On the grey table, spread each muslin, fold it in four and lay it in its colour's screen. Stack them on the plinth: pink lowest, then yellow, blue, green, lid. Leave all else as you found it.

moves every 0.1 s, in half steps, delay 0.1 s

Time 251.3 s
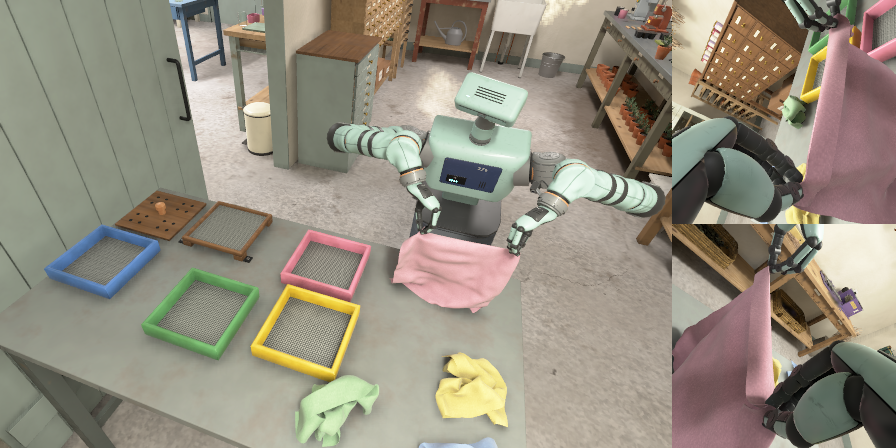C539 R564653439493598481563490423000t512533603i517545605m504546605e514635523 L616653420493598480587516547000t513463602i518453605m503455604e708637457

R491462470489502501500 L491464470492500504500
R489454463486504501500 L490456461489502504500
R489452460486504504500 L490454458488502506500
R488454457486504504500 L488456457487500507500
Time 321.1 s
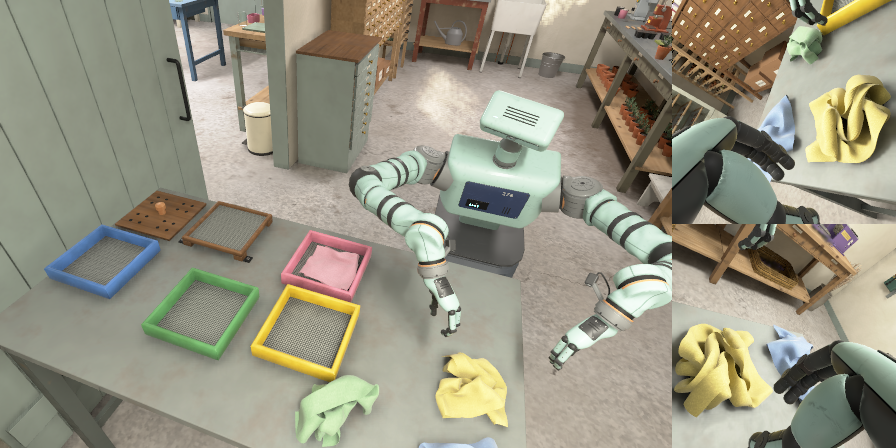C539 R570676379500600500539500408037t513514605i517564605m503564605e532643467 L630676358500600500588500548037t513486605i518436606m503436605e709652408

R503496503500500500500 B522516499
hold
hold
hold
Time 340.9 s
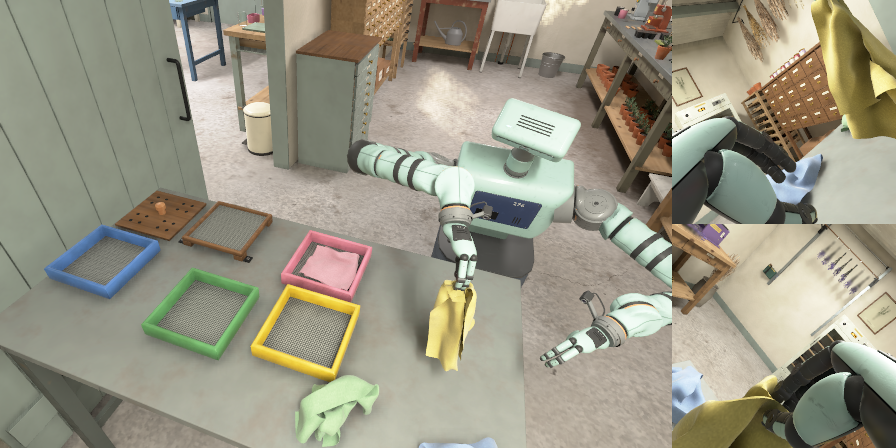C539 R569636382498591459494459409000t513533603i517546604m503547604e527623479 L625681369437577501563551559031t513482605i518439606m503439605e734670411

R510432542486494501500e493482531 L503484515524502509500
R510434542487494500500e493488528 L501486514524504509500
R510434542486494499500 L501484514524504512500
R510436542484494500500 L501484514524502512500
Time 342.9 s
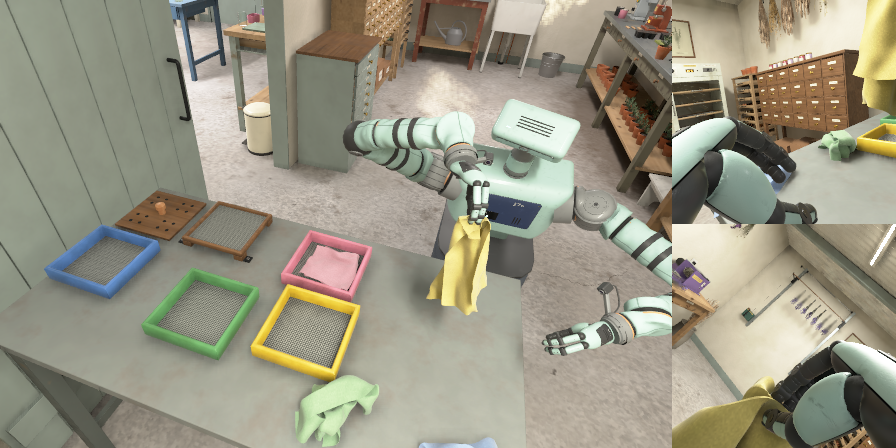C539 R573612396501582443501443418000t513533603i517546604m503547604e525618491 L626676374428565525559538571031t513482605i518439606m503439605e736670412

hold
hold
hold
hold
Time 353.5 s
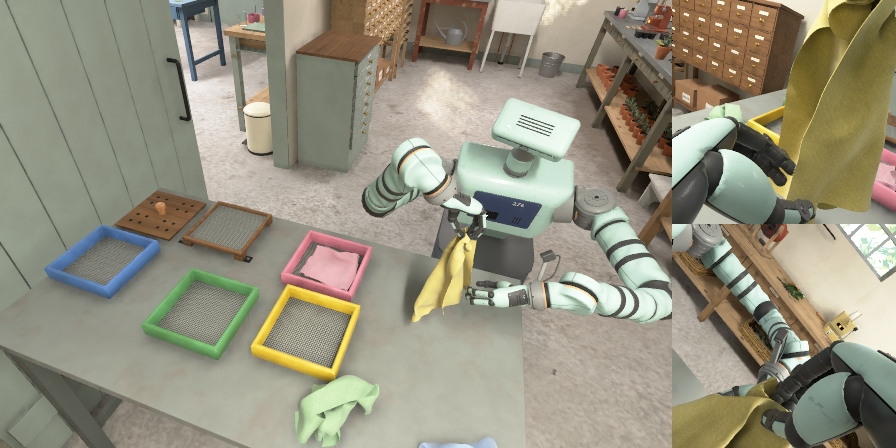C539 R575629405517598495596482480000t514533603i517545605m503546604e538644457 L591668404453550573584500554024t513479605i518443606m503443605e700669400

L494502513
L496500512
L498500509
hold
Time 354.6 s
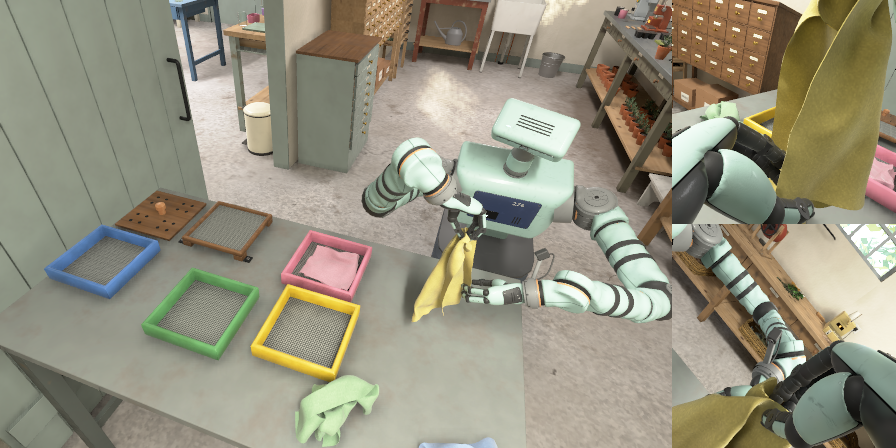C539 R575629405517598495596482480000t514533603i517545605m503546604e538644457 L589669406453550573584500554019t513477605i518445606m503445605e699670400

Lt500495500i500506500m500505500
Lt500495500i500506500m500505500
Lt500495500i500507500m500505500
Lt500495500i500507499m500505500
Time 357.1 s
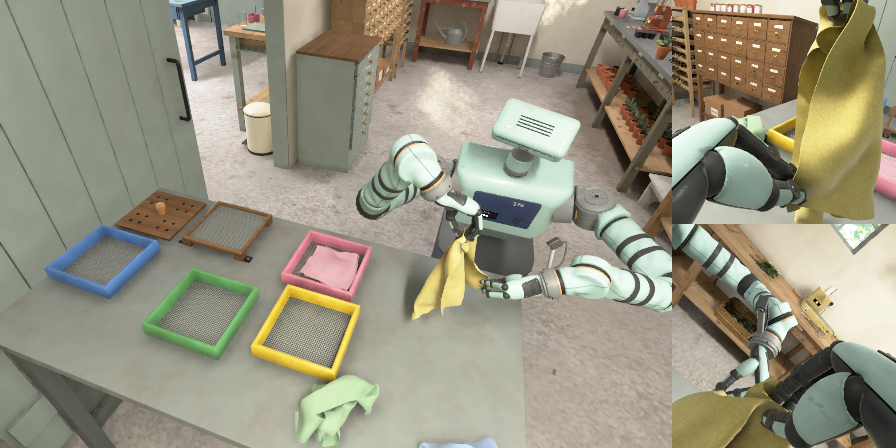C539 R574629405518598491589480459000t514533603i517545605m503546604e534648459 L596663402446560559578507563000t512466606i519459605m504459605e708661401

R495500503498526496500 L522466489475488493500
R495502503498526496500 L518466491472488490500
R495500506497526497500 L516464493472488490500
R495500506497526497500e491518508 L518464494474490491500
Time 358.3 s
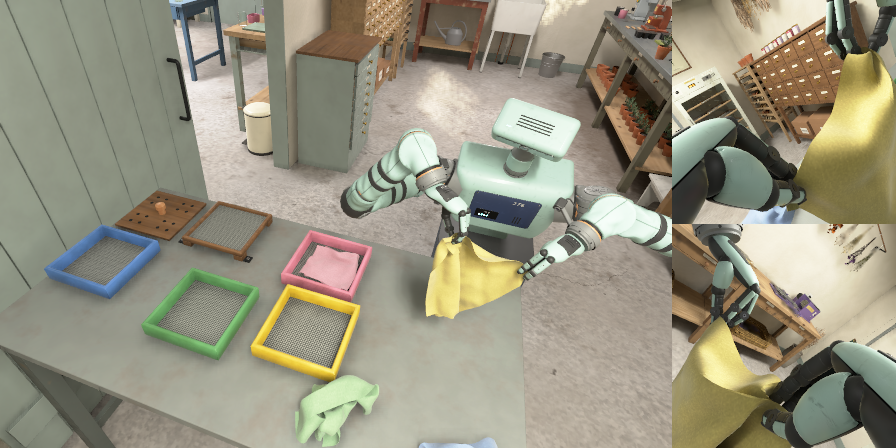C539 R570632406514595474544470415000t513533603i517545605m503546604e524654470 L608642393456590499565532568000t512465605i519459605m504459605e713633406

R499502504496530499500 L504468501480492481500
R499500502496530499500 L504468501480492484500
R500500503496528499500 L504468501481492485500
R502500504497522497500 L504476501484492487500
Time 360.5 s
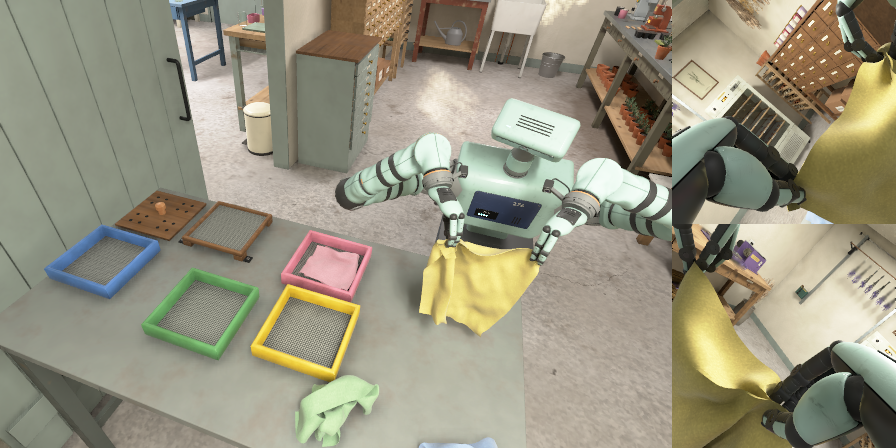C539 R569635406511595470509469405000t513533603i517545605m503546604e521652474 L609631392474593474565537566000t512465605i519459605m504459605e706623409

R498520506516508474500e496518505 L492466507492500507500
R499522504516510474500e497520503 L492466507492500507500
R501522506516510474500 L493466505495498506500
R501522506516510474500 L493466505495498506500
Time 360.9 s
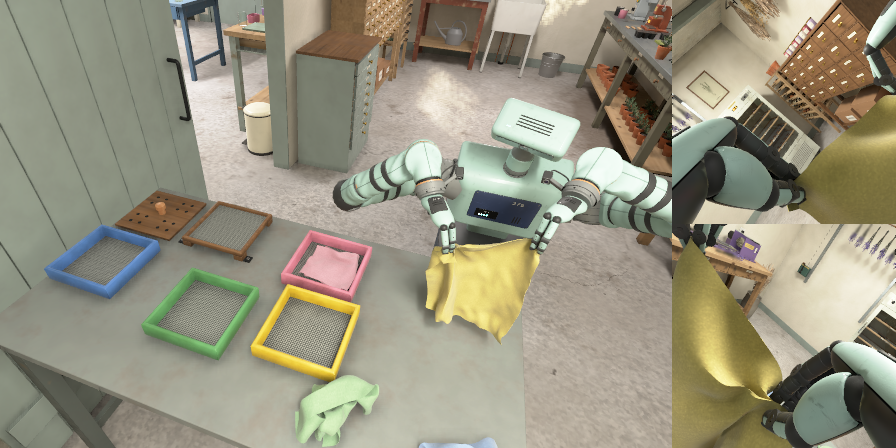C539 R569641407531593481495481402000t513533603i517545605m503546604e519655477 L607623392470590469563543565000t512465605i519459605m504459605e704620410

R505522504513510474500 L492468507492500507500
R509520502509512474500 L491472508492500507500
R514520501504512470500 L488474508495500506500
R517518501501512470500 L488474508495500506500
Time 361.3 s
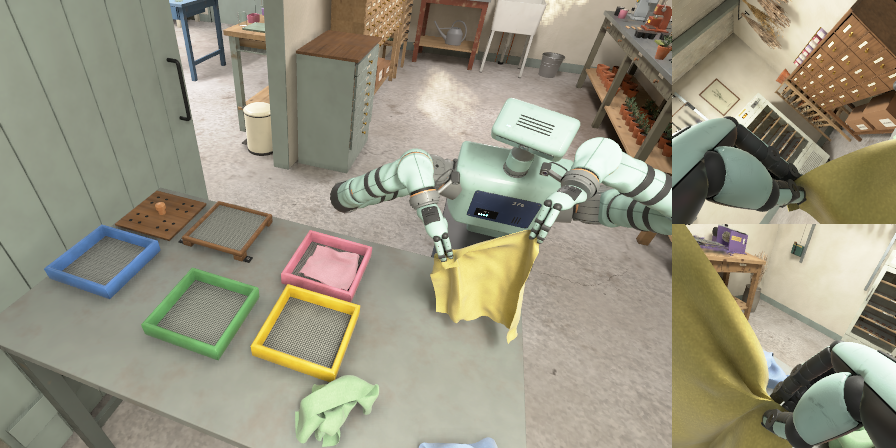C539 R571646407546587484485490402000t513533603i517545605m503546604e518658479 L604618393466587465561548563000t512465605i519459605m504459605e703618410

R520518501501512470500 L488474508492500507500
R522518502501514470500e500542503 L487474510492500507500
R522520502500514472500 L488476508495500506500
R520518501500512472500 L489476507495500506500
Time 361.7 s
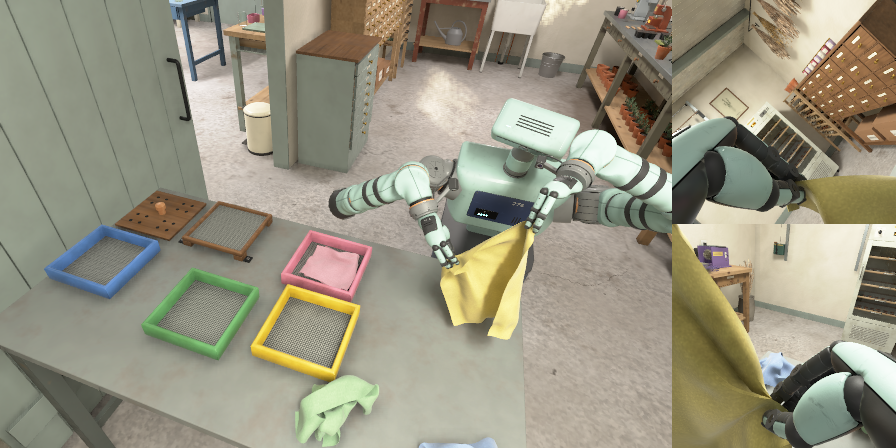C539 R576651407565573478472496404000t513533603i517545605m503546604e517669482 L601612395462584461558554560000t512465605i519459605m504459605e699617411

R516512500500510477500 L491478505
R512508502501506486500 L495486506496500502500
R509504502501504493500 L499492504
L502494501499500502500
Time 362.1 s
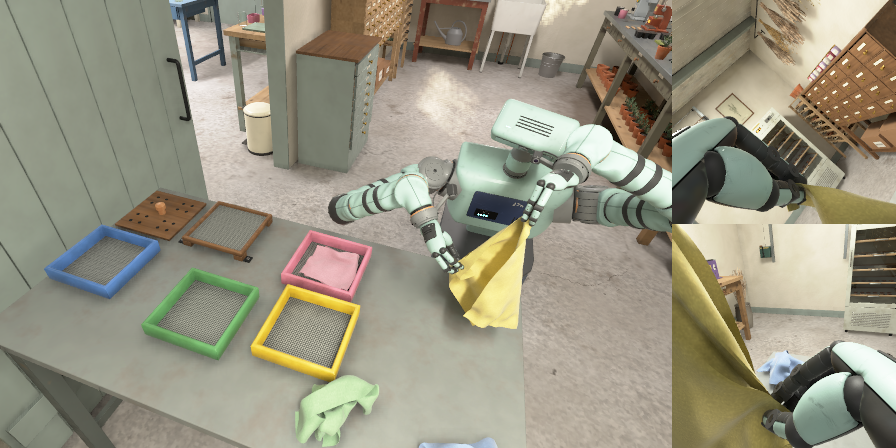C539 R579653407572564475467500406000t513533603i517545605m503546604e517673483 L598610396460582459557557559000t512465605i519459605m504459605e697616412

hold
hold
hold
hold
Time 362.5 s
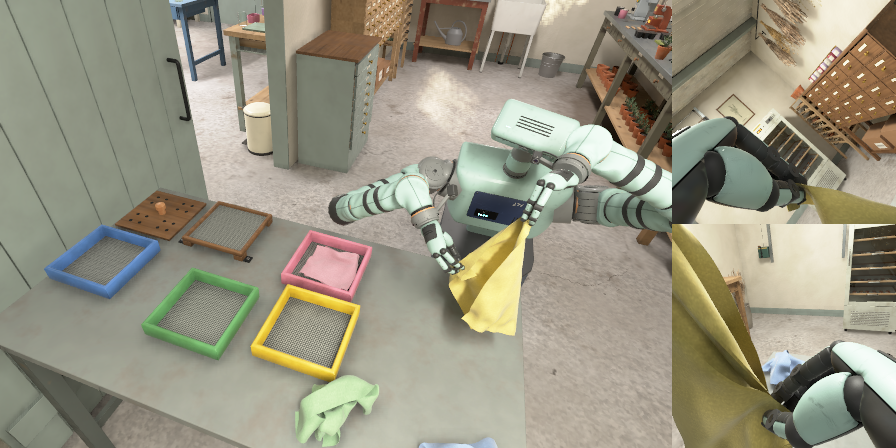C539 R579653407572564474466500406000t513533603i517545605m503546604e517673483 L598610395460582459557557559000t512465605i519459605m504459605e697616412

Rt501506498i500497498m500499500
Rt500495500i500506500m500507501
Rt500485502i500515501m500513501
Rt499483502i500517501m500513501
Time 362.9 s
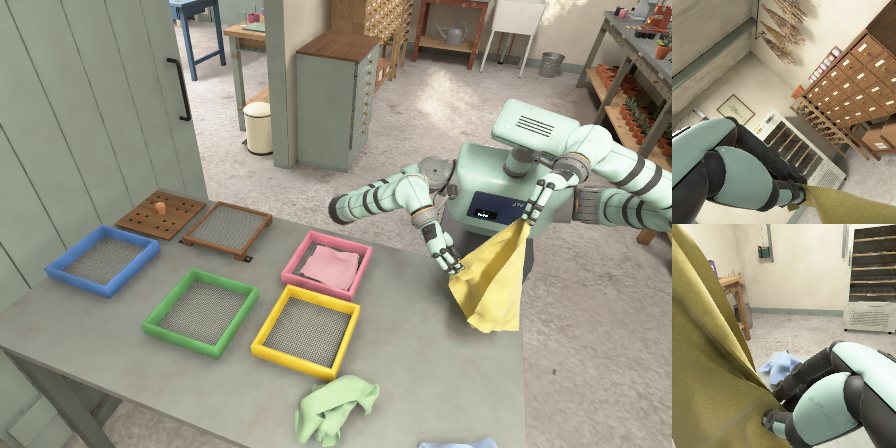C539 R579653407572564474466500406003t513532603i518547604m503549605e517673483 L598610395460582459557557559000t512465605i519459605m504459605e697616412

Rt499486501m500511500
Ri500506500 L503498503
Rt500497500
hold
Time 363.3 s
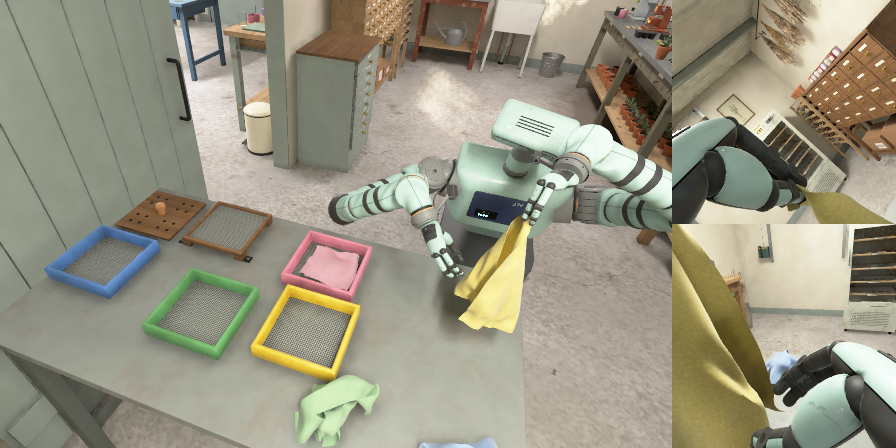C539 R579653407572564474466500406033t512516604i518563605m503562605e517673483 L599610395460582459557557559000t512465605i519459605m504459605e697616412

hold
hold
hold
hold
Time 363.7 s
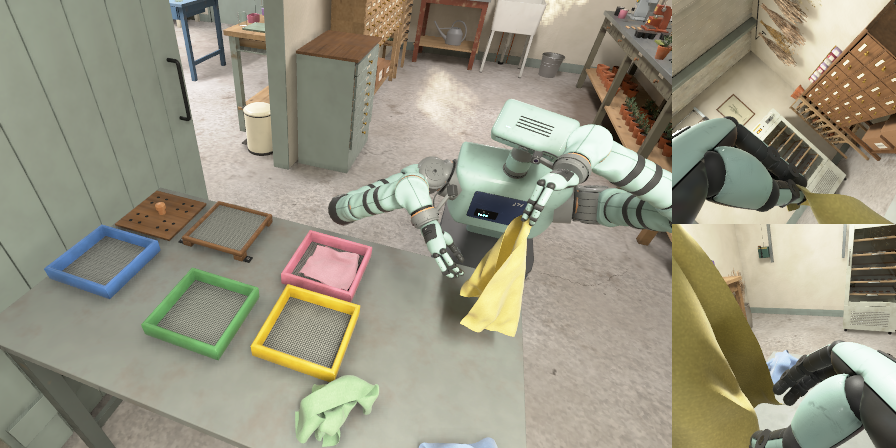C539 R579653407572564474466500406034t512516605i518563605m503563605e517673483 L599610395460582459557557559000t512465605i519459605m504459605e697616412

hold
hold
R491492505498500499500
R480486509
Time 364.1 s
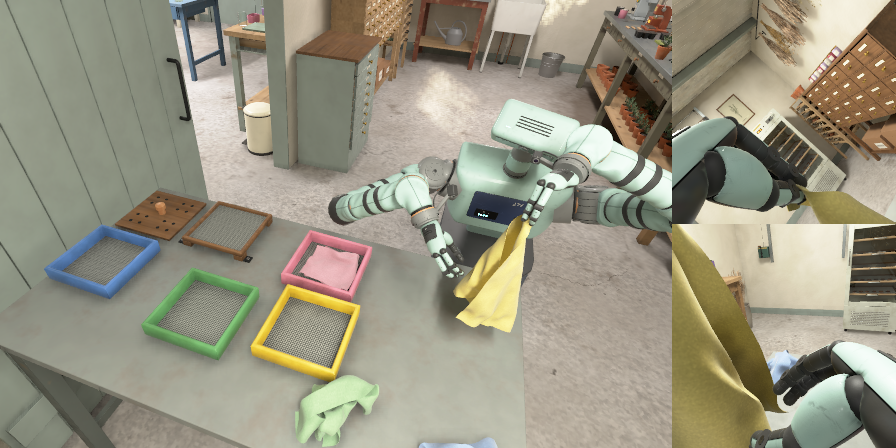C539 R578653407572564474466500406034t512516605i518563605m503563605e517673484 L599610395460582459557557559000t512465605i519459605m504459605e697616412

R471482513500500497500
R465478515498500496500
R463490517497500495500e494516526
R466504516497502495500e497528526
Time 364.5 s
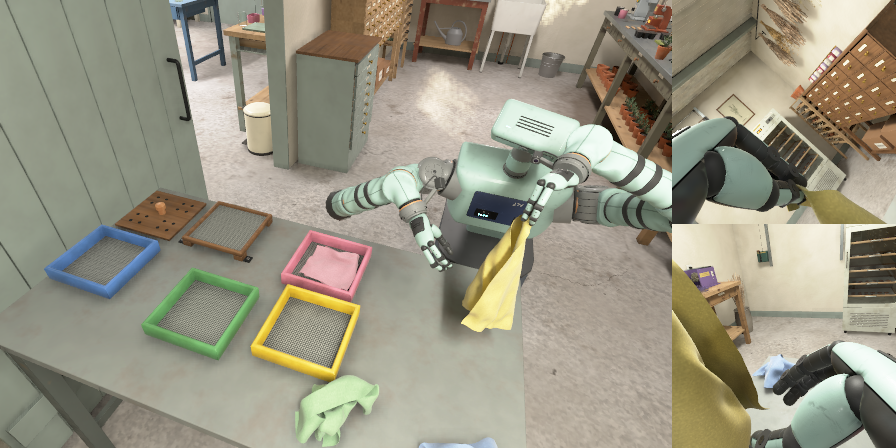C539 R571650409574562473466500406034t512516605i518563605m503563605e515672488 L599610395460582459557557559000t512465605i519459605m504459605e697616412

R468518518499504494500e496534530
R468528518499506494500
R469530516497506495500
R471530517497504495500
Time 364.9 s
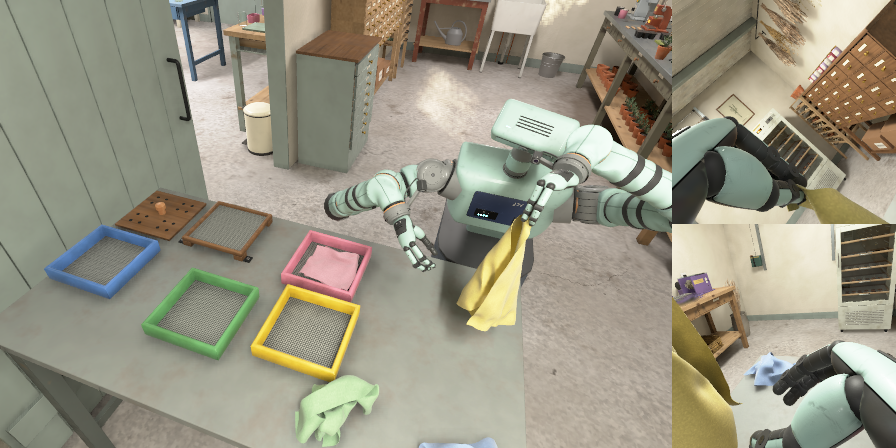C539 R563655413576558470463500407034t512516605i518563605m503563605e514679496 L598610395460582459557557559000t512465605i519459605m504459605e697616412

R472532519499504494500
R472530519499506494500
R479522514498504496500
R485514509498502499500
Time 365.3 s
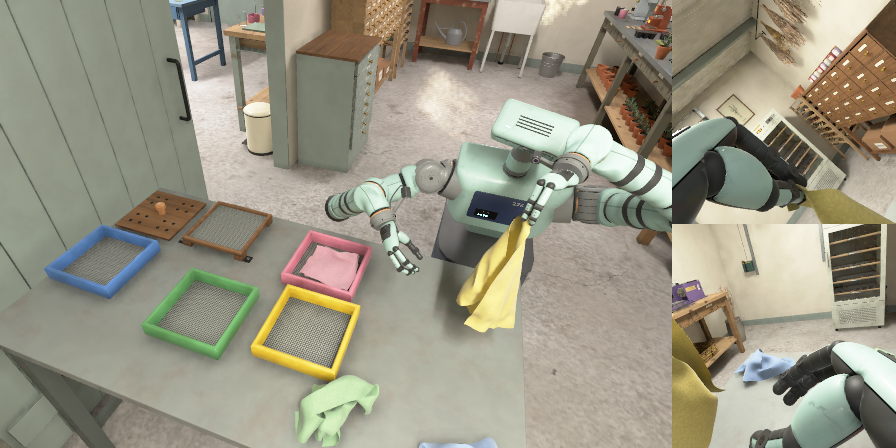C539 R557662416577554466460500408034t512516605i518563605m503563605e514688505 L598610395460582459557557559000t512465605i519459605m504459605e697616412

R493506505500502500500
hold
hold
R504496501500500500500
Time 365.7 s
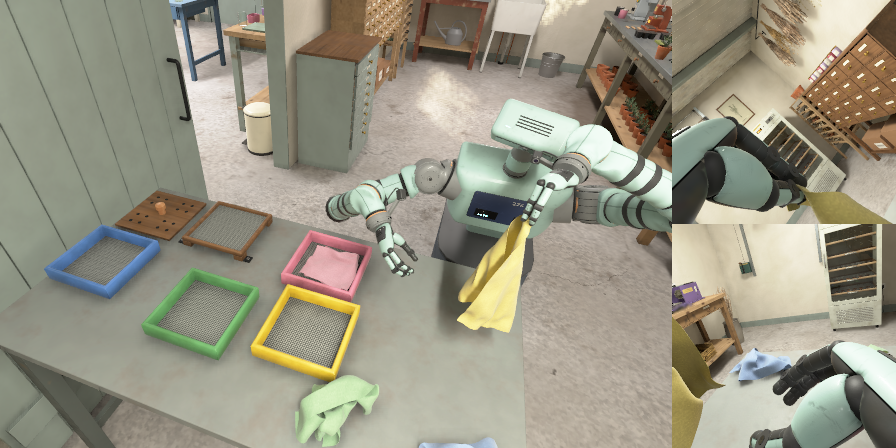C539 R555663417577553465459500409034t512516605i518563605m503563605e515690507 L599610395460582459557557559000t512465605i519459605m504459605e697616412

hold
hold
hold
hold
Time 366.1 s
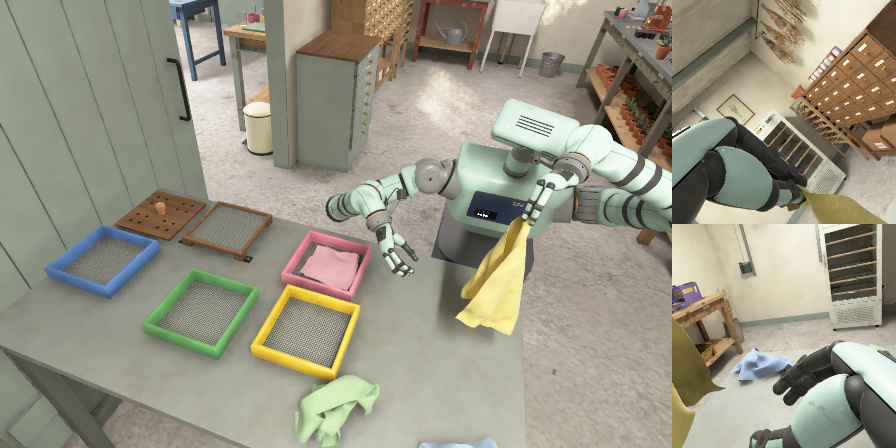C539 R555663417577553465459500409034t512516605i518563605m503563605e515690507 L598610395460582459557557559000t512465605i519459605m504459605e697616412

hold
hold
hold
hold
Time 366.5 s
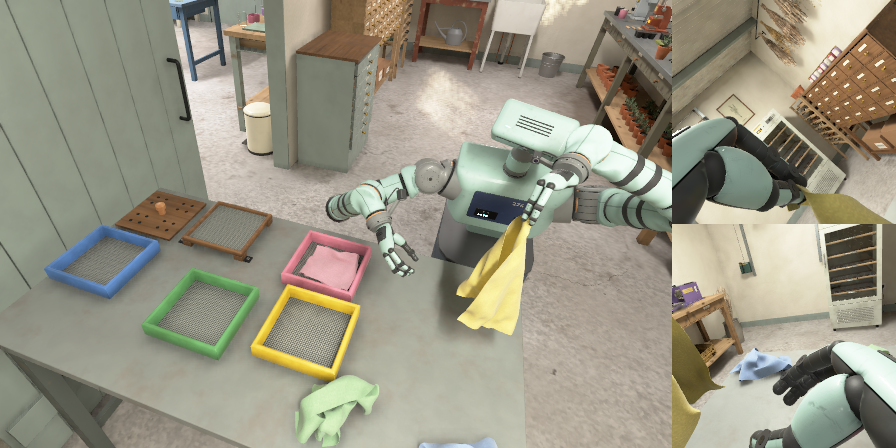C539 R555663417577553465459500409034t512516605i518563605m503563605e515690507 L598610395460582459557557559000t512465605i519459605m504459605e697616412

R503496500
hold
hold
hold
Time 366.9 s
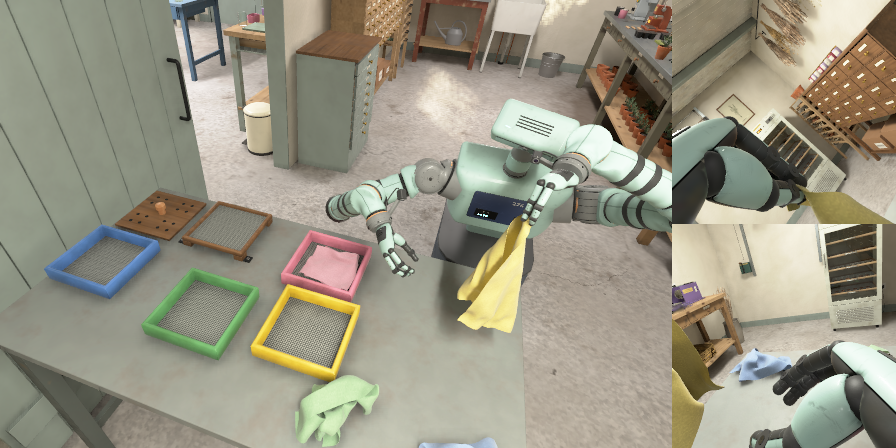C539 R555663417577553465459500409034t512516605i518563605m503563605e515690507 L598610395460582459557557559000t512465605i519459605m504459605e697616412

hold
hold
hold
hold
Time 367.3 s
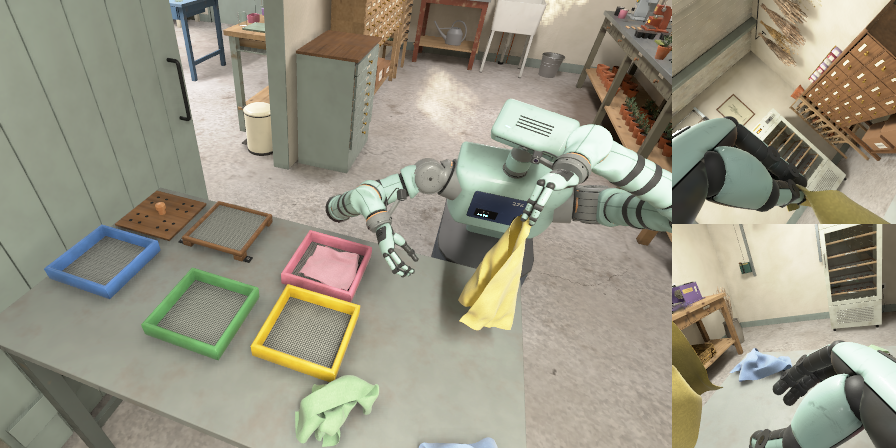C539 R555663417577553465459500409034t512516605i518563605m503563605e515690507 L598610395460582459557557559000t512465605i519459605m504459605e697616412

hold
hold
hold
hold
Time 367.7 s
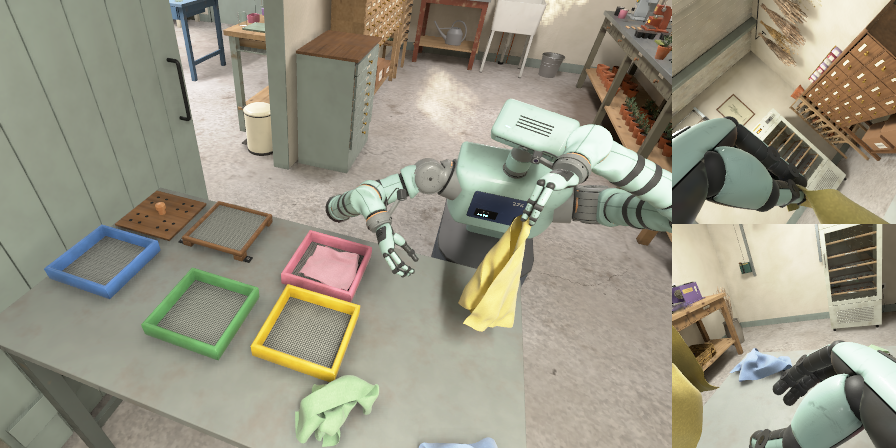C539 R555663417577553465459500409034t512516605i518563605m503563605e515690507 L598610395460582459557557559000t512465605i519459605m504459605e697616412

hold
hold
hold
hold
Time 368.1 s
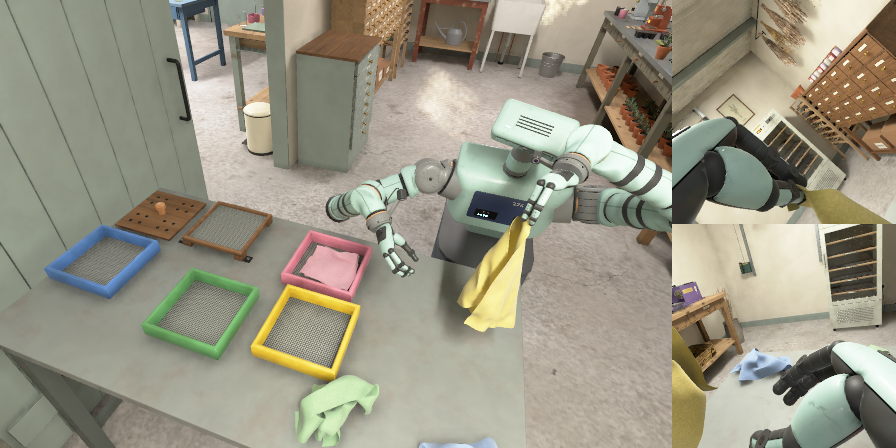C539 R555663417577553465459500409034t512516605i518563605m503563605e515690507 L598610395460582459557557559000t512465605i519459605m504459605e697616412

hold
hold
hold
hold
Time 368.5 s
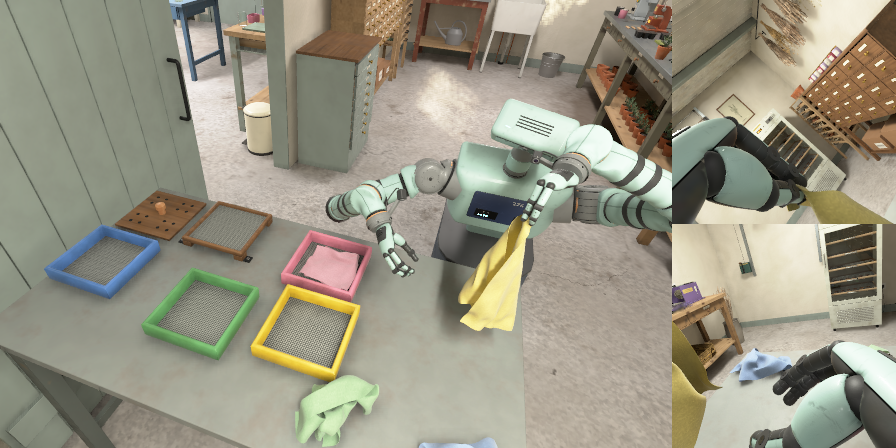C539 R555663417577553465459500409034t512516605i518563605m503563605e515690507 L598610395460582459557557559000t512465605i519459605m504459605e697616412

hold
hold
hold
hold
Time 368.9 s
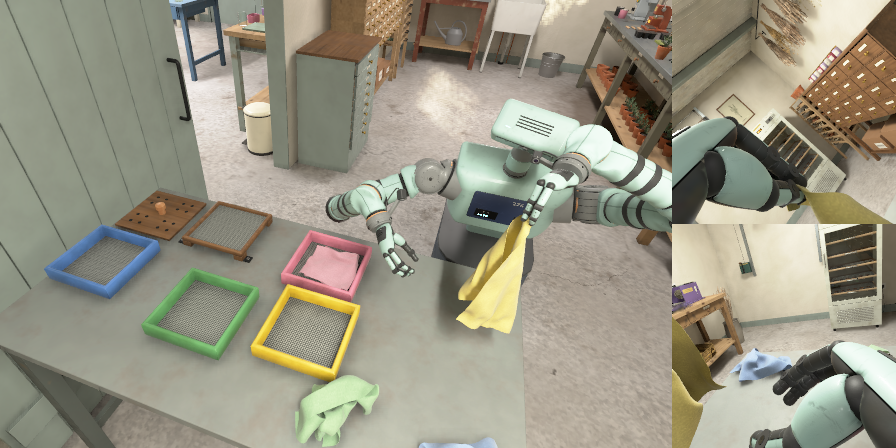C539 R555663417577553465459500409034t512516605i518563605m503563605e515690507 L598610395460582459557557559000t512465605i519459605m504459605e697616412

hold
hold
hold
hold
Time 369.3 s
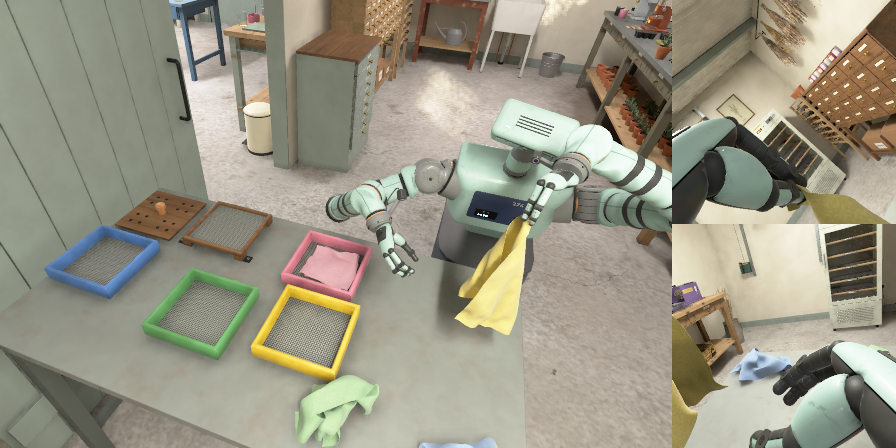C539 R555663417577553465459500409034t512516605i518563605m503563605e515690507 L598610395460582459557557559000t512465605i519459605m504459605e697616412

hold
hold
hold
hold
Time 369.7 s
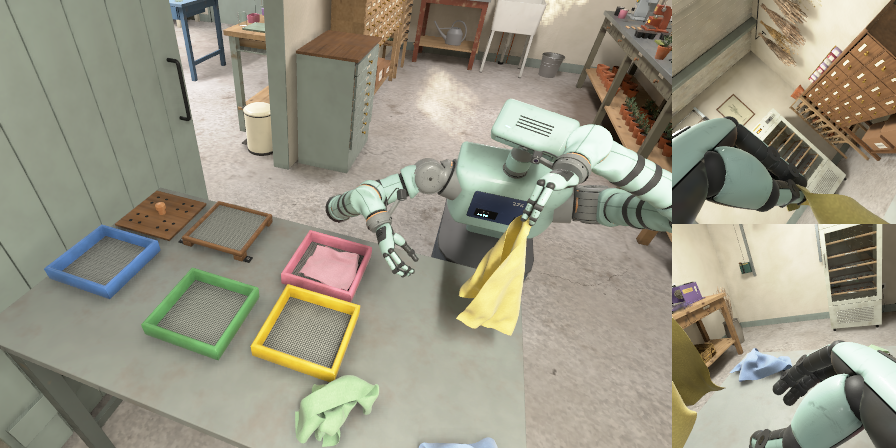C539 R555663417577553465459500409034t512516605i518563605m503563605e515690507 L598610395460582459557557559000t512465605i519459605m504459605e697616412

hold
hold
hold
hold
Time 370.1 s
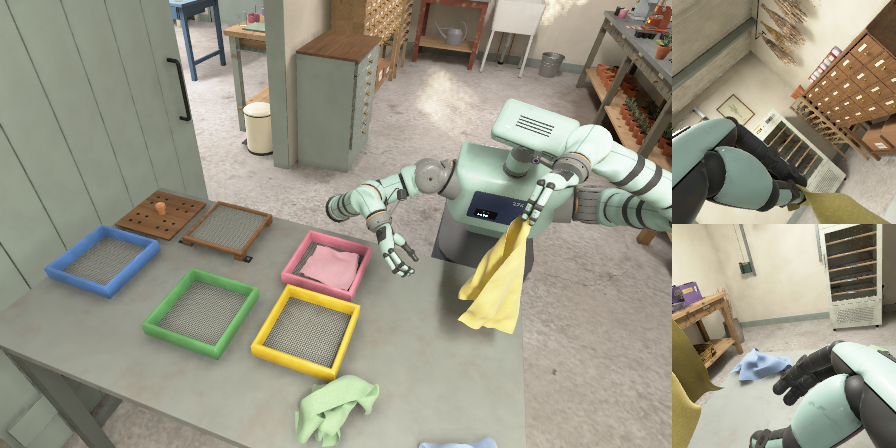C539 R555663417577553465459500409034t512516605i518563605m503563605e515690507 L598610395460582459557557559000t512465605i519459605m504459605e697616412

Re499496502
Re485466524
Re476434539
Re476420545
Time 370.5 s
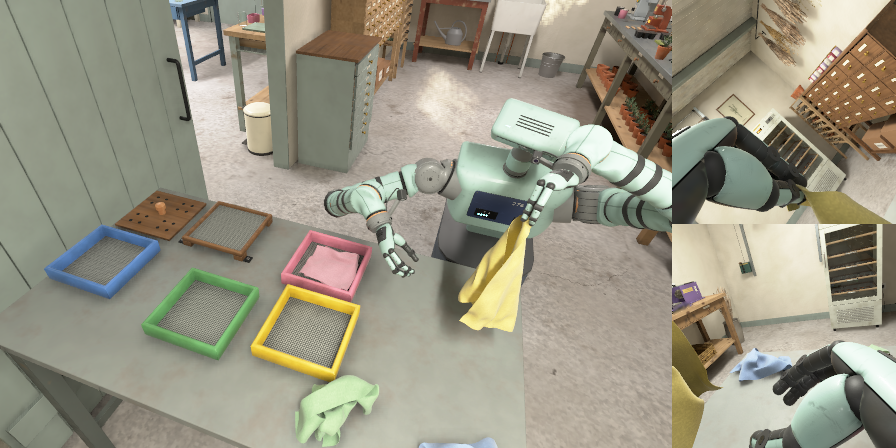C539 R555663417577553465459500409034t512516605i518563605m503563605e514687510 L598610395460582459557557559000t512465605i519459605m504459605e697616412

R503496503e482416542
Re487414538
Re494414529
Re499438517
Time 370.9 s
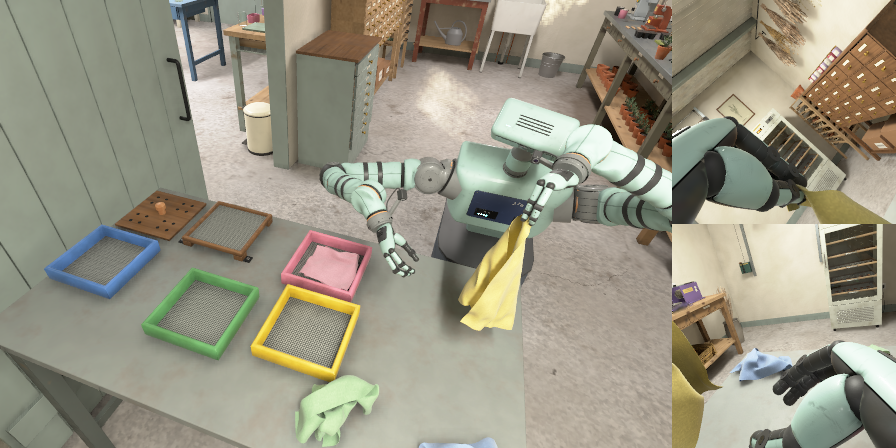C539 R555663417577553465459500409034t512516605i518563605m503563605e509663521 L598610395460582459557557559000t512465605i519459605m504459605e697616412

hold
hold
hold
hold
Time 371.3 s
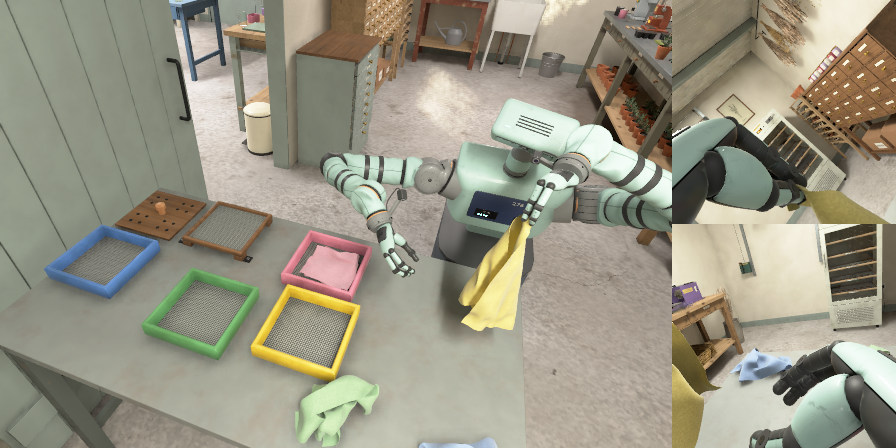C539 R555663417577553465459500409034t512516605i518563605m503563605e509659522 L598610395460582459557557559000t512465605i519459605m504459605e697616412

hold
hold
hold
hold
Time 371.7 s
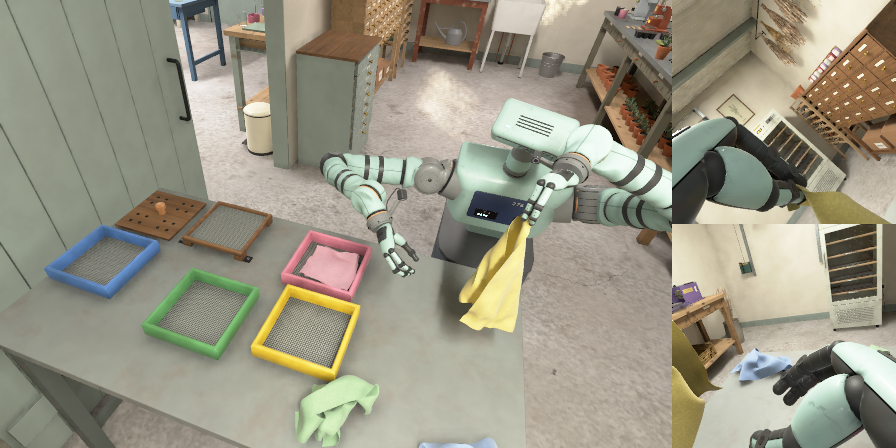C539 R555663417577553465459500409034t512516605i518563605m503563605e509659522 L599610395460582459557557559000t512465605i519459605m504459605e697616412

hold
hold
hold
hold
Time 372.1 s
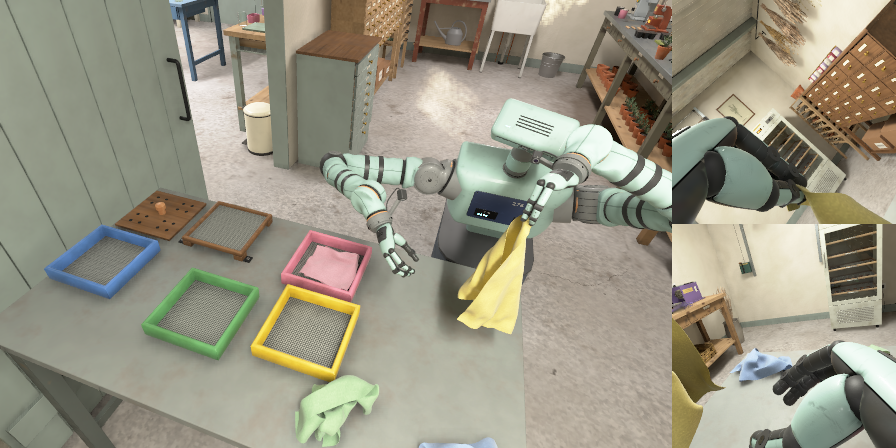C539 R555663417577553465459500409034t512516605i518563605m503563605e509659522 L598610395460582459557557559000t512465605i519459605m504459605e697616412

hold
hold
hold
hold
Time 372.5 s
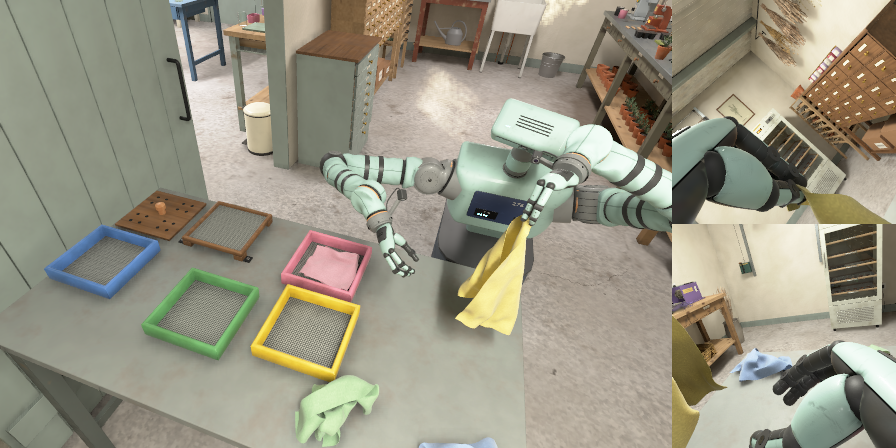C539 R555663417577553465459500409034t512516605i518563605m503563605e509659522 L598610395460582459557557559000t512465605i519459605m504459605e697616412

hold
R502500491500494500500t500503500i500498500m500499500
R506502479500486500500i500499500m501500500
R511502465500478500500t501508499i500496500m500498500
R514504454500472500500t500503500m500496500
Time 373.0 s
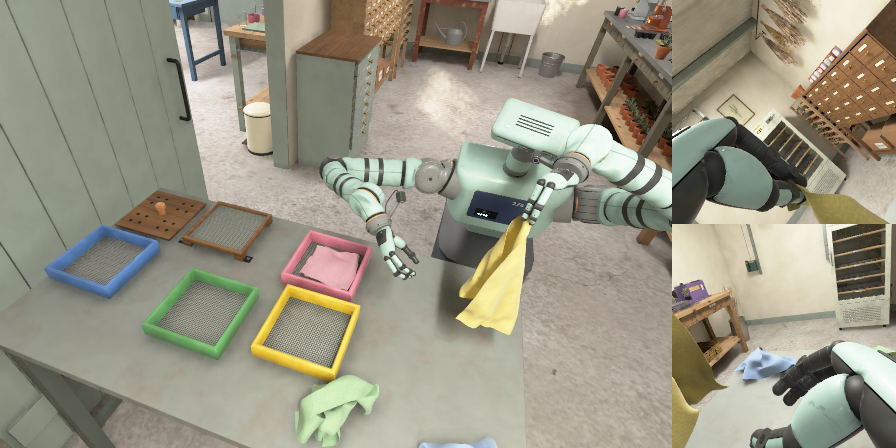C539 R556664414580553471466500406031t513518605i518561605m504562605e509666514 L598610395460582459557557559000t512465605i519459605m504459605e697616412

R518504453500470500500t500505499i500497499m500499500
R517504454500470500500t500499500i500499500m500499500
R517504454499470502500m500499500
R515504456497470500500
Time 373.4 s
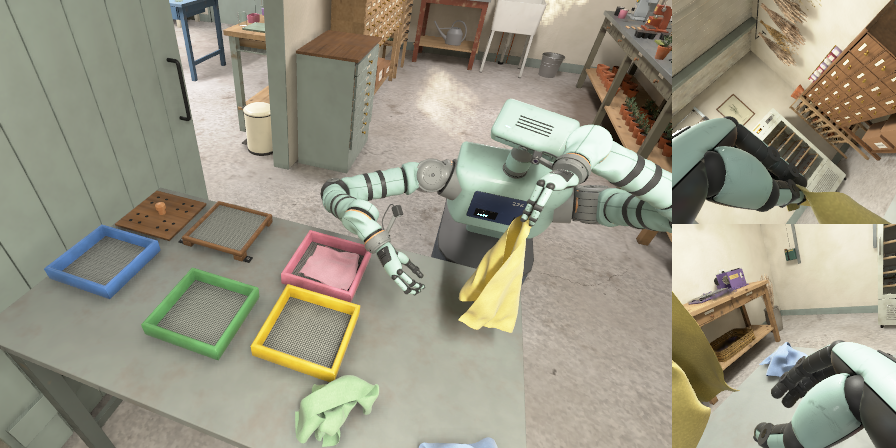C539 R558666405584553488486501401024t513522604i518558605m504560605e511673500 L598610395460582459557557559000t512465605i519459605m504459605e697616412

R513504464500478500500
R512502476500486500500
R508498491
R503496500499498502500
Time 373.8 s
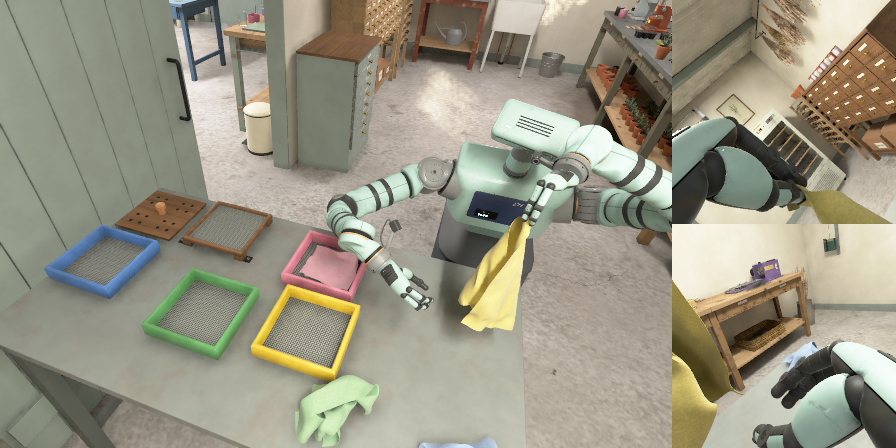C539 R561667396585553504505500400026t513520604i518559605m503559605e517676485 L599610395460582459557557559000t512465605i519459605m504459605e697616412

hold
hold
hold
hold
